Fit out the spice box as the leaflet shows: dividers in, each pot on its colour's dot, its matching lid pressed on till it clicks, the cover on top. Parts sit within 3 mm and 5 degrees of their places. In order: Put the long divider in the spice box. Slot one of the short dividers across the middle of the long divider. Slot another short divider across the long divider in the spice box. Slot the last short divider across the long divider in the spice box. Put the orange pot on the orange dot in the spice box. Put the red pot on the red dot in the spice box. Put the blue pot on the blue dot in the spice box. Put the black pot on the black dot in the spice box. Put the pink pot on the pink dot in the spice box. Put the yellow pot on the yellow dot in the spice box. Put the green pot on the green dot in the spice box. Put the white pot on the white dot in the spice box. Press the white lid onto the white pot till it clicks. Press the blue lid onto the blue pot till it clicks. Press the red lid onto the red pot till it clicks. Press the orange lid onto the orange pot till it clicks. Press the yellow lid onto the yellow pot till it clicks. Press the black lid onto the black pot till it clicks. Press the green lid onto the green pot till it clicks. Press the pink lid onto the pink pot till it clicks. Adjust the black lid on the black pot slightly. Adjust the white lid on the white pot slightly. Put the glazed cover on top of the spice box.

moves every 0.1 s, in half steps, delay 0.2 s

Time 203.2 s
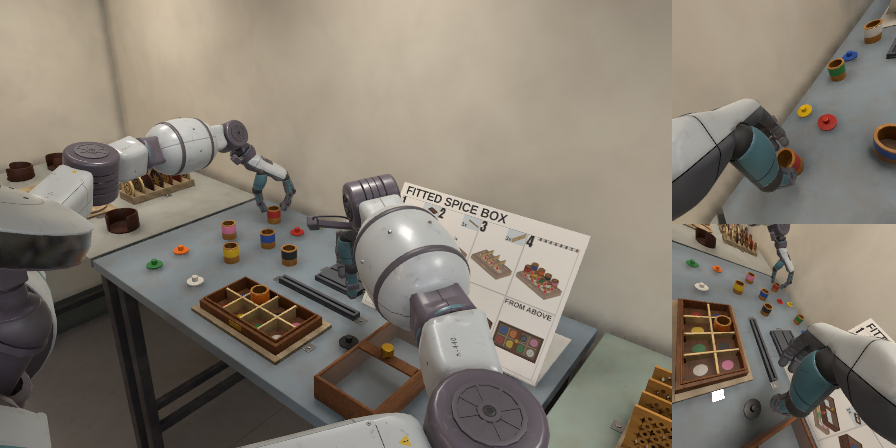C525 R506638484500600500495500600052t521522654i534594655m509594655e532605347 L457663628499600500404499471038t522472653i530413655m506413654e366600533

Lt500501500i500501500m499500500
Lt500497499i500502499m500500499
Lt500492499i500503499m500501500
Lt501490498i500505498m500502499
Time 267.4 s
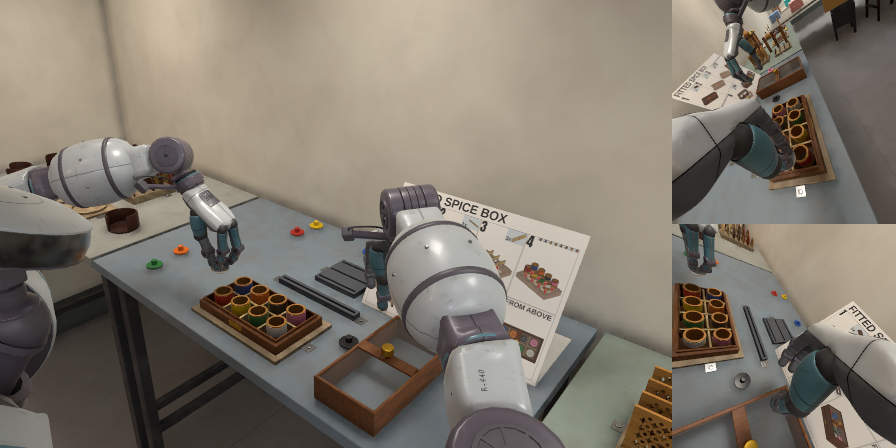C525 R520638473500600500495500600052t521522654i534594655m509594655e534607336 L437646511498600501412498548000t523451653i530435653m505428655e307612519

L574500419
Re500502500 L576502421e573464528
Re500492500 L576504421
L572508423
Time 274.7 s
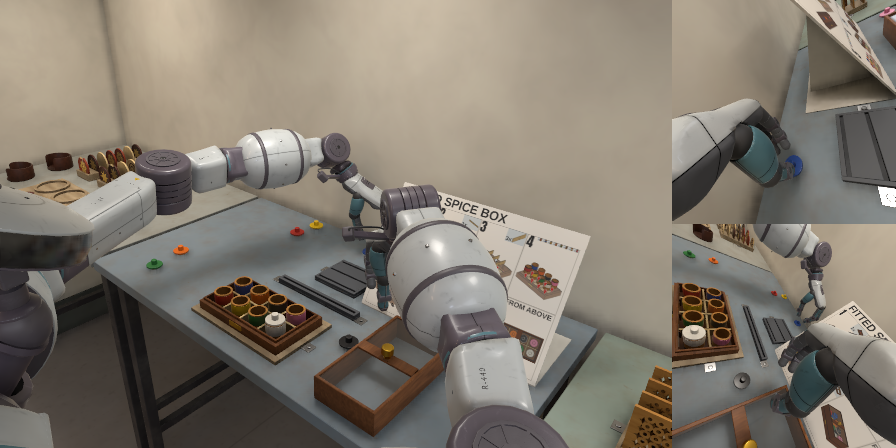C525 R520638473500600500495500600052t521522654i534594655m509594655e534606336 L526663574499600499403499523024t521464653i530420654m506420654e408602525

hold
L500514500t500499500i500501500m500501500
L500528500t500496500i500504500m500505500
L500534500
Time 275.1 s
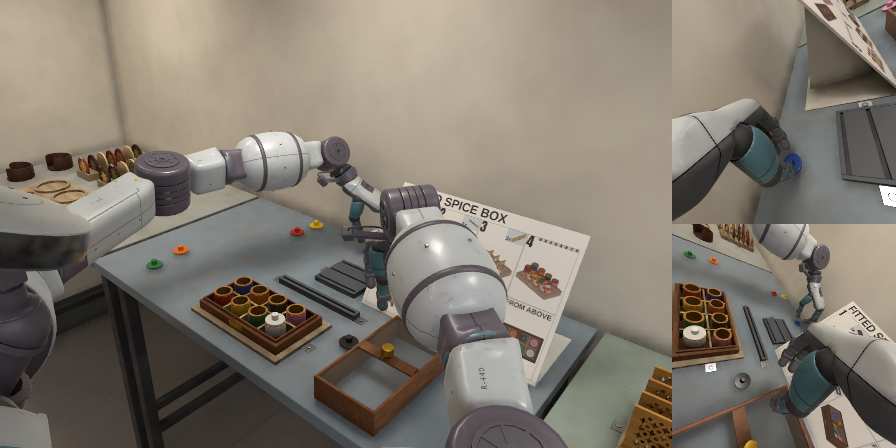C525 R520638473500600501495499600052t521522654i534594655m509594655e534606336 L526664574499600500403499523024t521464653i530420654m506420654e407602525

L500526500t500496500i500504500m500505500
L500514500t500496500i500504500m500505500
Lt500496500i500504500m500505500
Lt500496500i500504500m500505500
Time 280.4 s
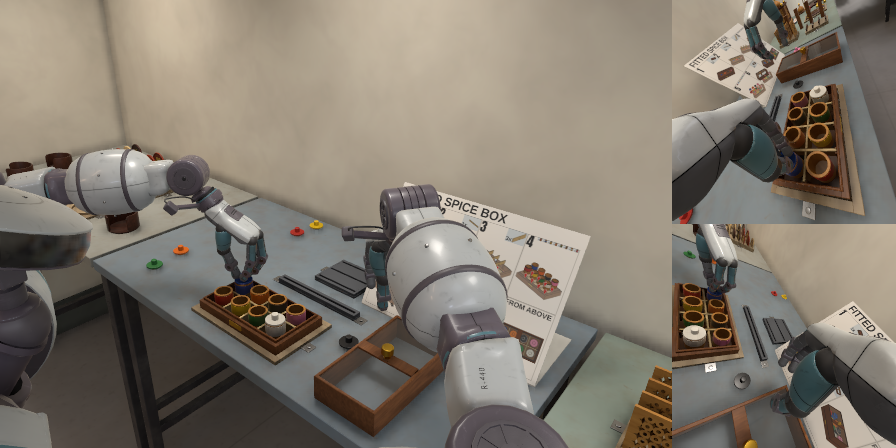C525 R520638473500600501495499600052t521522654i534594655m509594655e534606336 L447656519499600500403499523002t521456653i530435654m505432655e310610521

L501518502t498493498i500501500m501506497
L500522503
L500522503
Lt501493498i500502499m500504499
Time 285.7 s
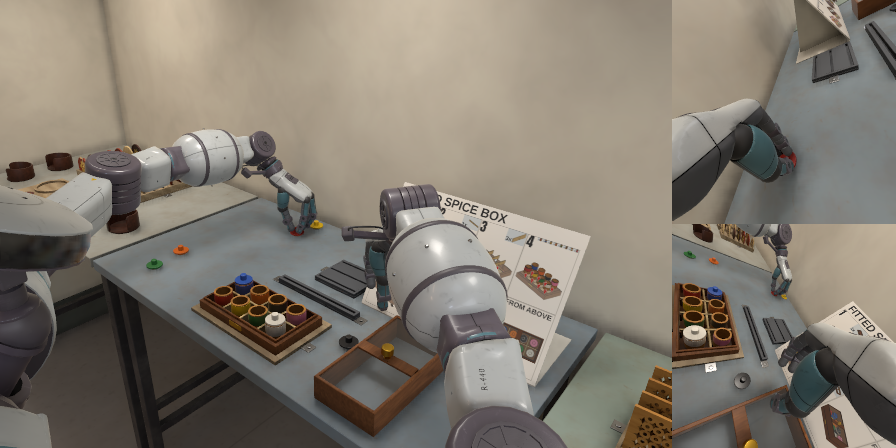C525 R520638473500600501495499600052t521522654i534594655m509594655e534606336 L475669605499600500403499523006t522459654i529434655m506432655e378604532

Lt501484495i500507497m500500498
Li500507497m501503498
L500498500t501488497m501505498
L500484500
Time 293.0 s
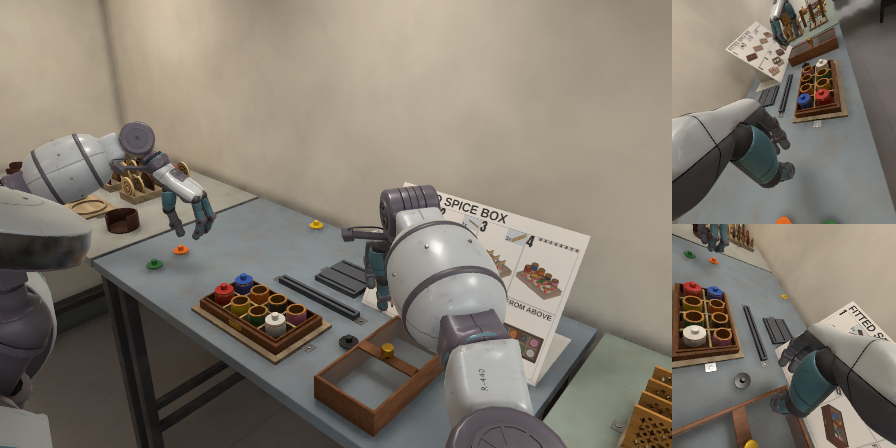C525 R520638473500600501495499600052t521522654i534594655m509594655e534606336 L407647559500600499403500523024t522464653i530420654m506419654e293621510

L458550574e506494505
L469562556e501494502
L483560530e496494498
L492546513e495500496
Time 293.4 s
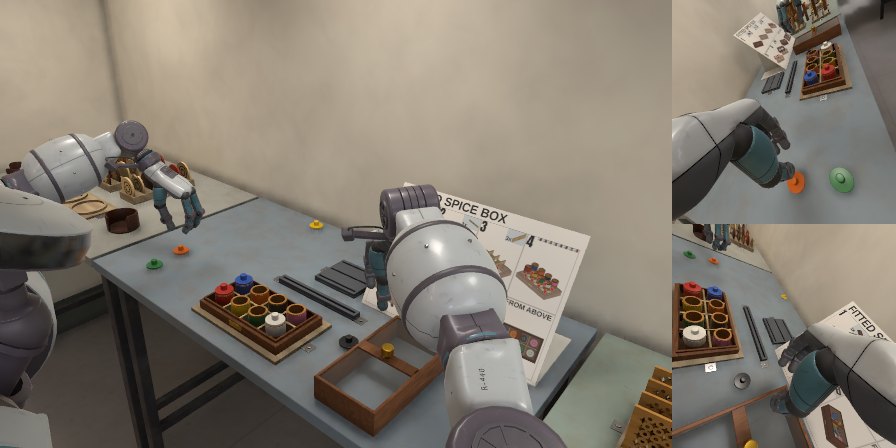C525 R520638473500600501495499600052t521522654i534594655m509594655e534606336 L397654576500600499403500523024t522464653i530420654m506419654e294621511

L500524503e499504498
hold
hold
hold
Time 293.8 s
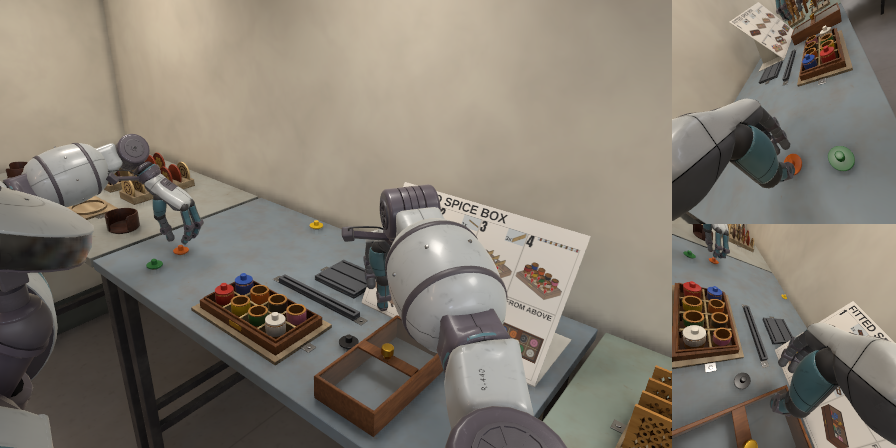C525 R520638473500600501495499600052t521522654i534594655m509594655e534606336 L396662579499600500403499523024t522464653i530420654m506419654e294621510

L500514500t500499500m500502500
L499526498t500496500i500503500m500505500
L499532498m500505500
L500526500t500496500m500505500
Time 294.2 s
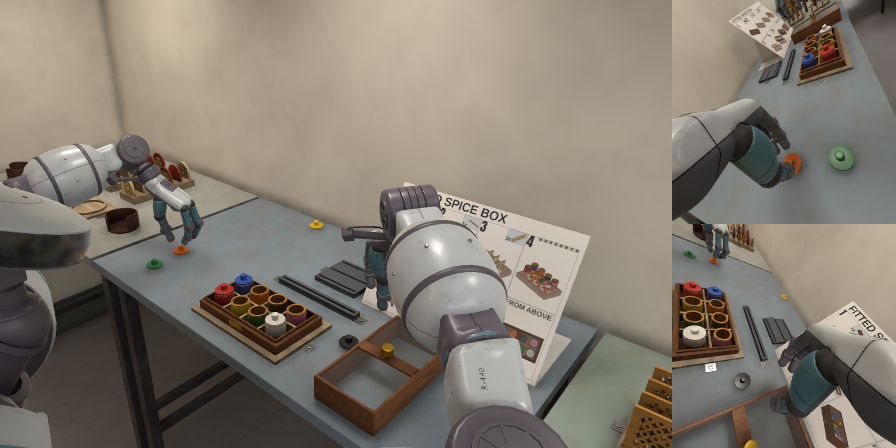C525 R520638473500600501495499600052t521522654i534594655m509594655e534606336 L395664579499600500403499523023t522464653i530420654m506420654e293621510

L500516500t500497500i500503500m500505500
Lt499497500i500503500m500505500
Lt499497500i500503500m500505500
Lt500496500i500503500m500505500
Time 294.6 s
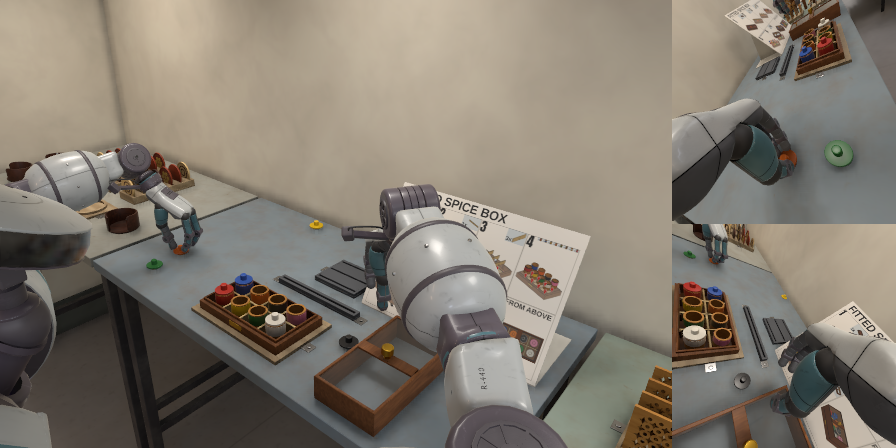C525 R520638473500600501495499600052t521522654i534594655m509594655e534606336 L395668578499600500403499523013t522459653i530424654m506427654e293622510

Lt500499500i500503500m500505500
Lt500501500i500503501m500500499
L500502500i500504501
Li500505500m500499500
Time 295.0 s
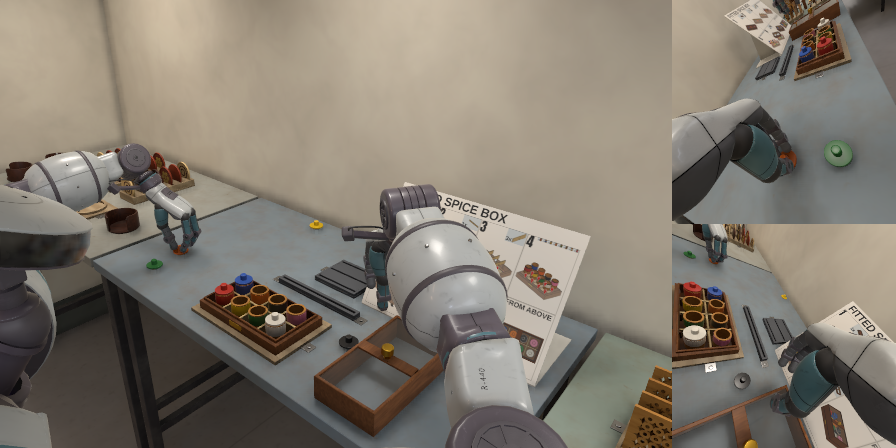C525 R520638473500600501495499600052t521522654i534594655m509594655e534606336 L395668578499600500403499523008t521458653i530427654m505431655e293622510

Li500507499
Lt500496499i500503499
Lt501491498i499505498m500502499
Lt501486496i499506497m501504498
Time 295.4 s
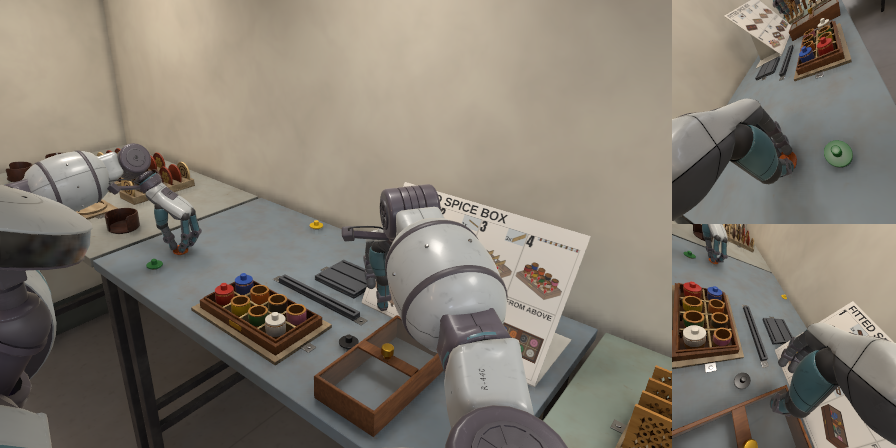C525 R520638473500600501495499600052t521522654i534594655m509594655e534606336 L395668578499600500403499523007t521459653i530433655m505430655e293622510

Lt501487496i500507497
Lt501487496i500507497m501505497
hold
L500498500
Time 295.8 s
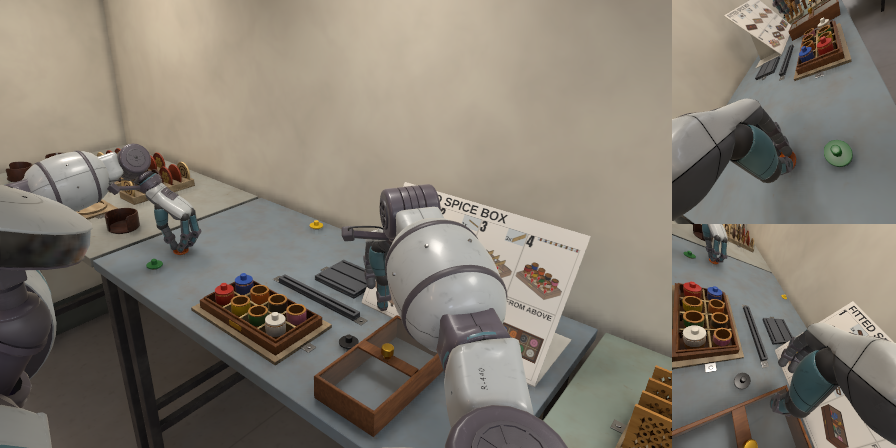C525 R520638473500600501495499600052t521522654i534594655m509594655e534606336 L395668578499600500403499523002t522455653i530435653m506430654e293622510

L502486499t500489497m500506498
L503468498
L508442491
L517424482
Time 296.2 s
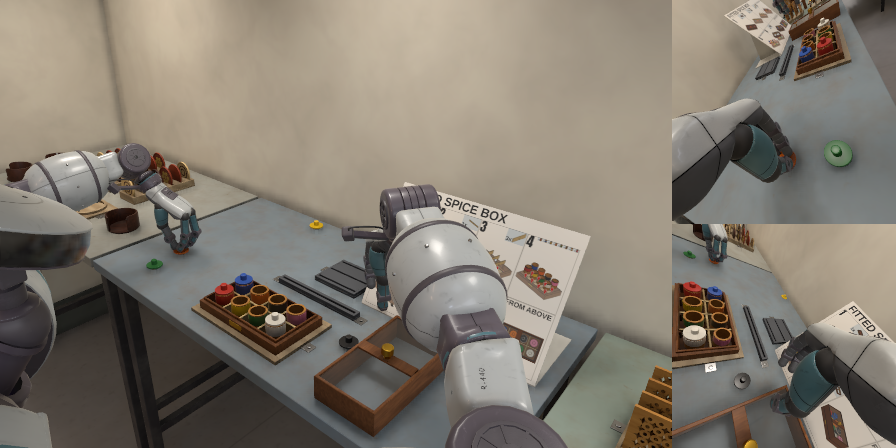C525 R520638473500600500495499600052t521522654i534594655m509594655e534606336 L395667578499600500403499523001t522454653i530436653m506430654e293622510

L534420462
L551430444e508488507
L564448429e509482508
L570466423t500489496i500505499m501507497
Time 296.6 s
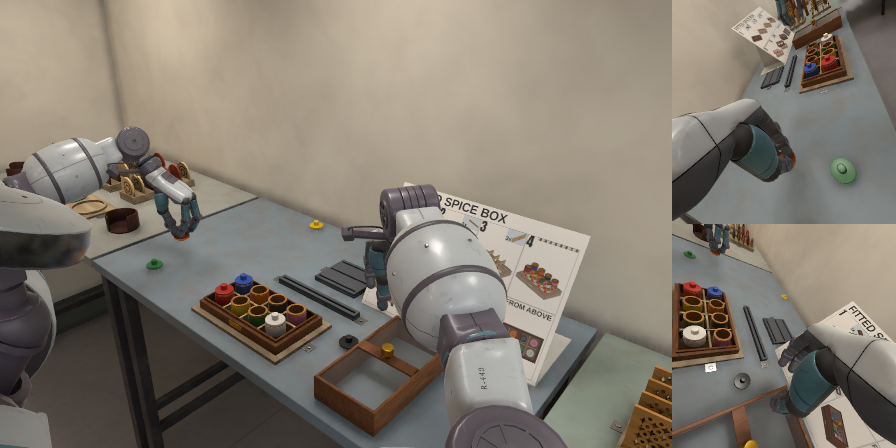C525 R520638473500600500495499600052t521522654i534594655m509594655e534606336 L400652573499600500403499523001t522454653i530436653m506430655e295621511

L573482418
L573490418500500500500
L575496416
L575500416
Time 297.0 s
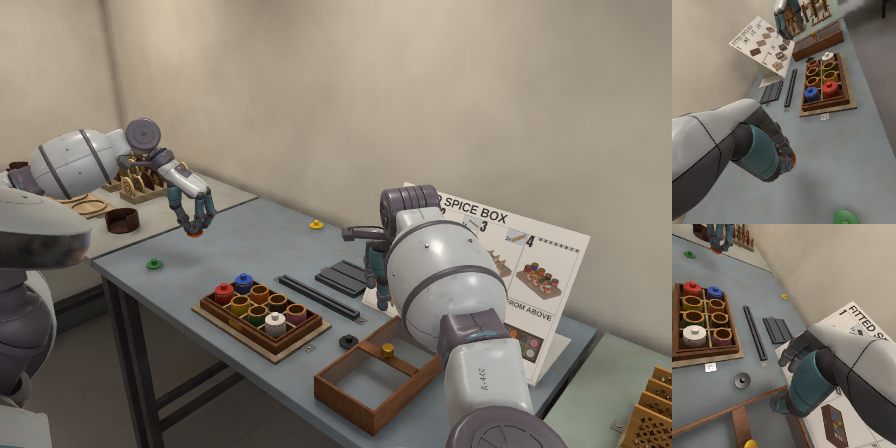C525 R520638473500600500495500600052t521522654i534594655m509594655e534606336 L414646557499600501403499523001t522454653i530437653m506430655e297618513

L575500416
L575500416
L575500416
L575500416
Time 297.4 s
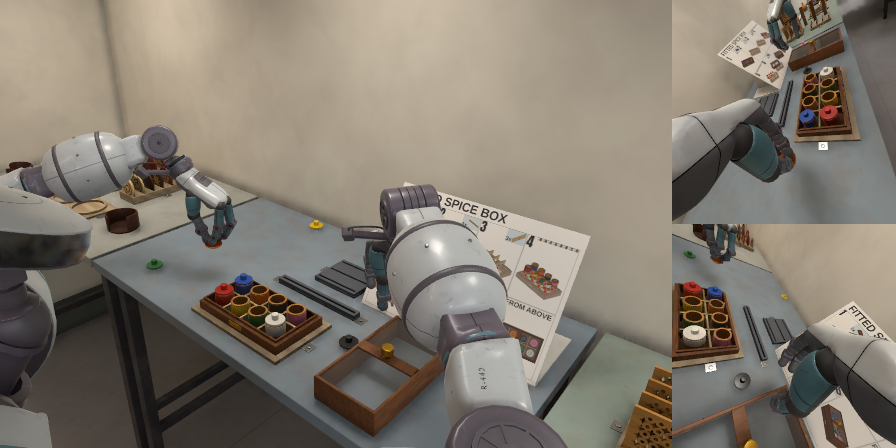C525 R520638473500600500495500600052t521522654i534594655m509594655e534606336 L429646540498600501403498523001t522454652i530437653m506430655e302615517

L575502416
L574504419
L568508424
L561512432
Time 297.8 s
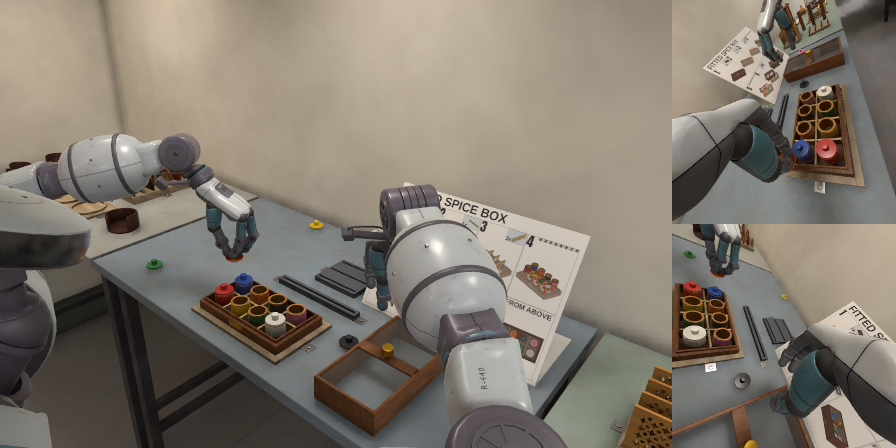C525 R520638473500600500495500600052t521522654i534594655m509594655e534606336 L445646523498600501403498523001t522454652i530437653m506430655e312608522

L544516449t500488496m500508496
L529518468
L512512486
hold
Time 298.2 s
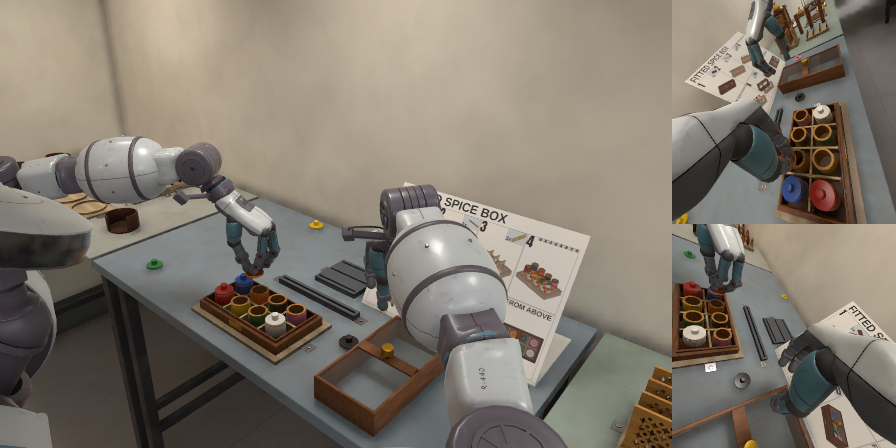C525 R520638473500600500495500600052t521522654i534594655m509594655e534606336 L456649510498600501403498523000t522454652i530437653m506430654e320603525

hold
hold
L501512502t500489497i499502499m501506498
L501522502t500491497i499501499
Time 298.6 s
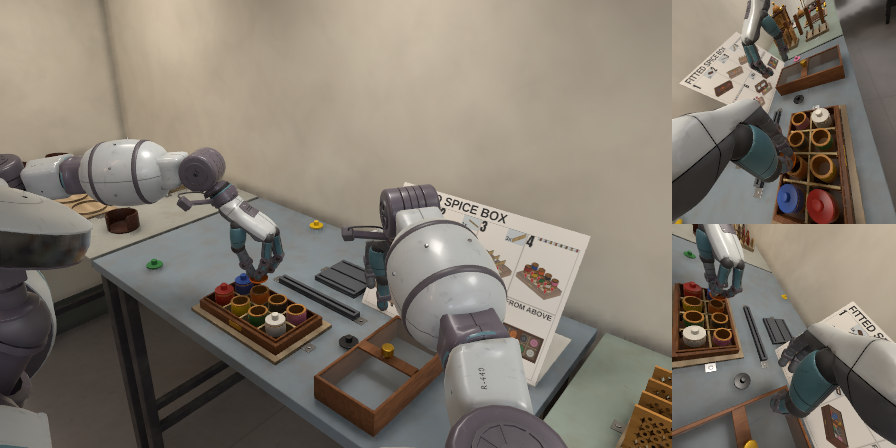C525 R520638473500600501495499600052t521522654i534594655m509594655e534606336 L456650509499600500403499523000t522454652i530437653m505430654e320603525

L501528502t500492498m501505498
L501522502t500493498
L500518500t499494499i500501500
L500514500
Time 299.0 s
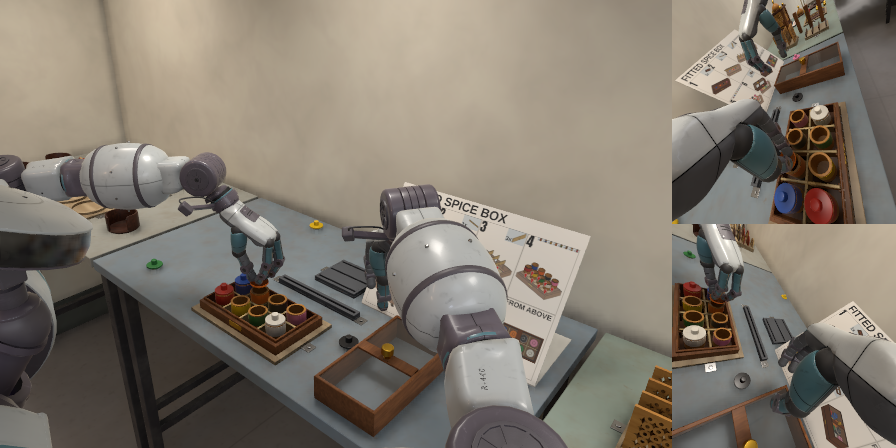C525 R520638473500600501495499600052t521522654i534594655m509594655e534606336 L457654509499600500403499523001t522454653i530436653m506430655e320604525

Lt499494498
L500504500i499500500
L502502499
Lt500495498
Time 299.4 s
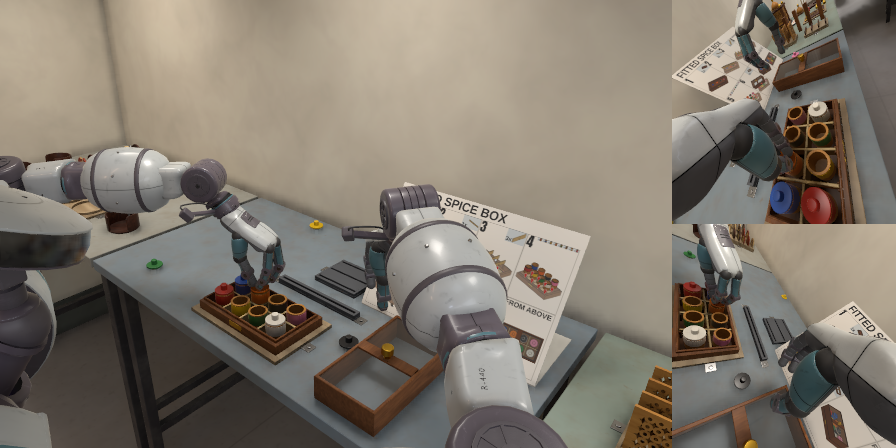C525 R520638473500600501495499600052t521522654i534594655m509594655e534606336 L457656509499600500403499523001t521455653i530436654m506430655e320604525

L502502499
L500504500i501500500
L500508500
L500514500
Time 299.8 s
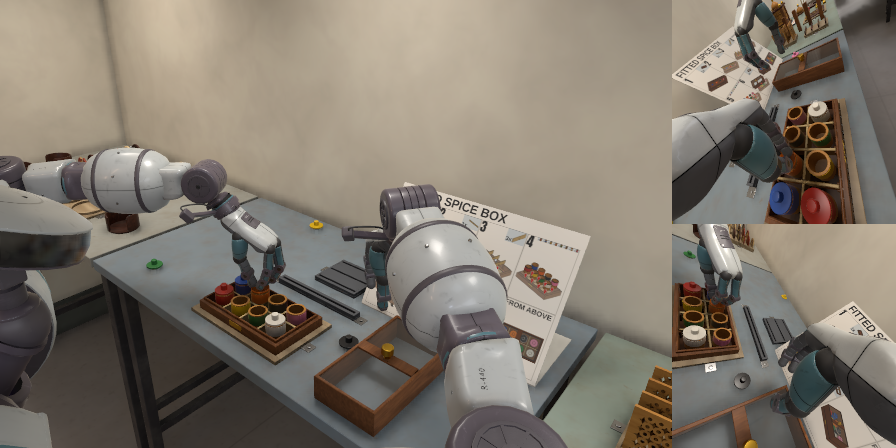C525 R520638473500600501495499600052t521522654i534594655m509594655e534606336 L457656509499600500403499523002t521455653i529436654m506430655e320604525

L500518500
L500522500
hold
Li499501500m500503500
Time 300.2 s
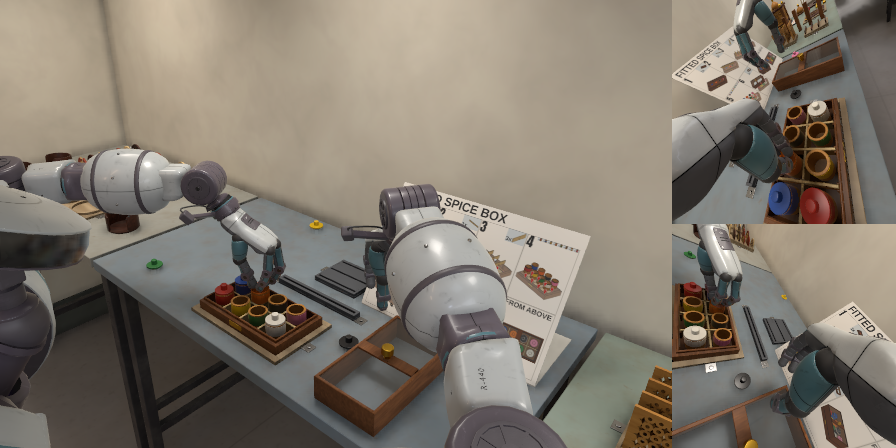C525 R520638473500600501495499600052t521522654i534594655m509594655e534606336 L457657509499600501403499523001t522455652i530436653m506430654e320604525

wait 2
L500512503t500496500m500501500
L500504503t500499500i501500500m500499500e496508501
L500502503t500501500i501499500e496508501
L500500500i500499500m500499500
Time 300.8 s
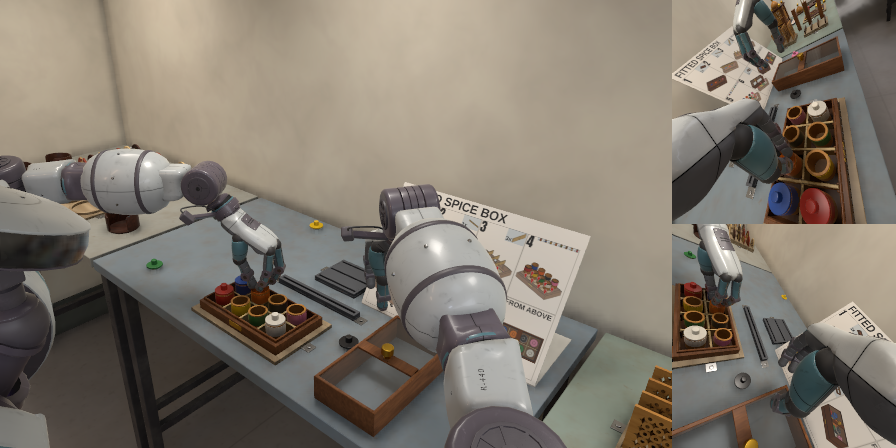C525 R520638473500600501495499600052t521522654i534594655m509594655e534606336 L457657509499600501403499523001t521456653i529437654m505431654e320604525

L500500500t500502500i500498500m500499500
Li500497500m500498500
Lt500505500i500493500m501494500
Lt500508500i500483501m501489500
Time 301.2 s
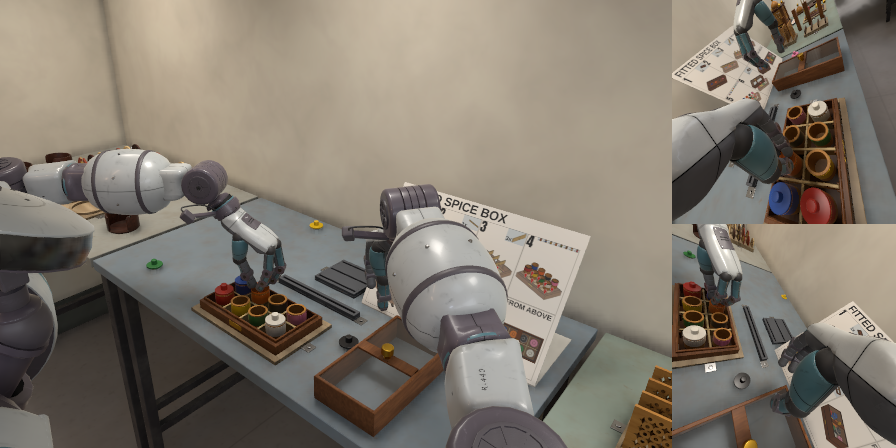C525 R520638473500600501495499600052t521522654i534594655m509594655e534606336 L457657509499600500403499523005t522458653i530436653m505429654e320605525

Li499482500m501488500
Lt500503500i500488501m500490500
hold
Li500502501
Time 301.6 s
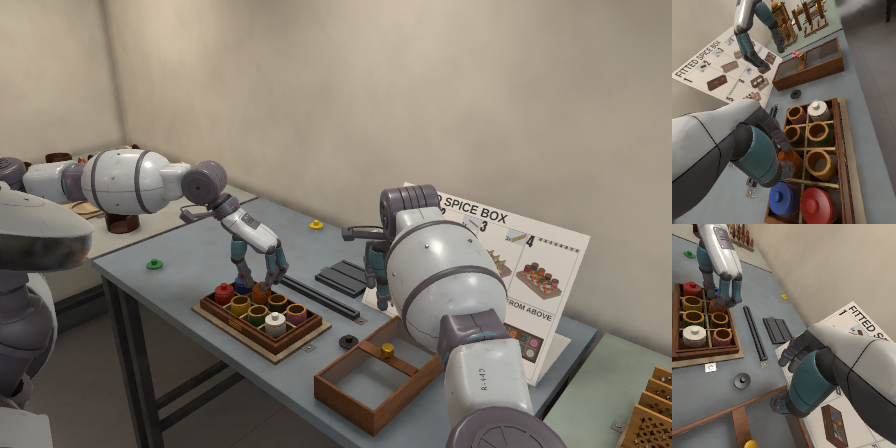C525 R520638473500600501495499600052t521522654i534594655m509594655e534606336 L457657509499600500403499523026t521465653i530419654m506418654e320605525

Lm500500501
Li500503500m500504500
Lm500505500
hold
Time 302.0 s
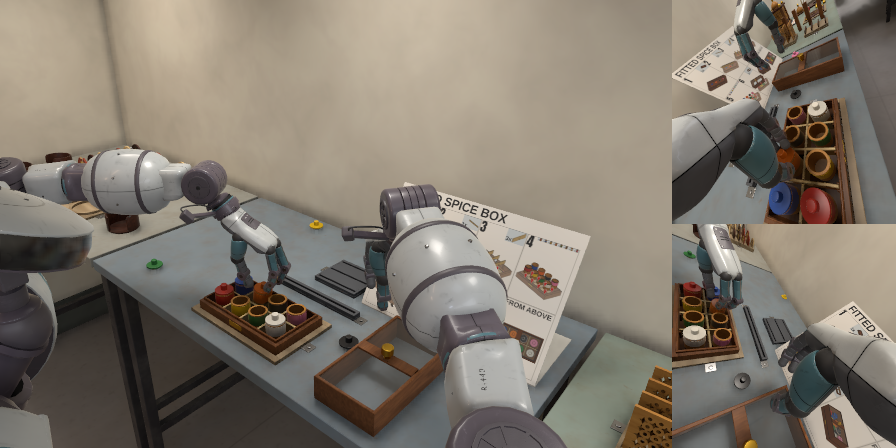C525 R520638473500600501495499600052t521522654i534594655m509594655e534606336 L457657509499600500403499523027t521465653i530419655m506415654e320605525

hold
hold
L500486500
L501470504
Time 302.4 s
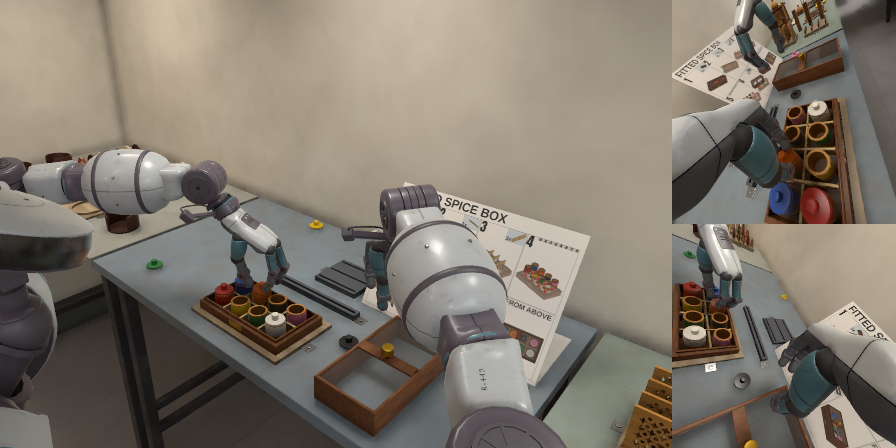C525 R520638473500600501495499600052t521522654i534594655m509594655e534606336 L457657509499600500403499523024t521465653i530421654m506419654e320605525

L508454524i500499500
L513452548500498500500
L524462575500496500500
L528478594500494500500e531486512
